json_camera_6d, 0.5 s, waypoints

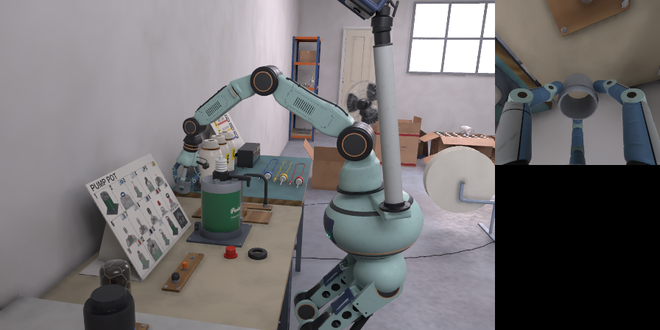R -263 76 1707, -23 91 34, -86 -2 -51, 52, tips 0 -33 147, 31 18 146, -29 17 146. Base. Camera 582, 2 -97 -24
{"arm": {"position": [-0.263, 0.076, 1.707], "rotation": [0.459, 0.408, -0.789, -0.859, -0.022, -0.511], "gripper": 0.052, "thumb": [0.000, -0.033, 0.147], "index": [0.031, 0.018, 0.146], "middle": [-0.029, 0.017, 0.146]}, "base": [0.000, 0.000, 0.000]}

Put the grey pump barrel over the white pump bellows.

{"arm": {"position": [-0.229, 0.036, 1.642], "rotation": [0.661, 0.634, -0.402, -0.555, 0.052, -0.830], "gripper": 0.038, "thumb": [0.000, -0.024, 0.144], "index": [0.019, 0.011, 0.143], "middle": [-0.017, 0.010, 0.142]}, "base": [0.000, 0.000, 0.000]}
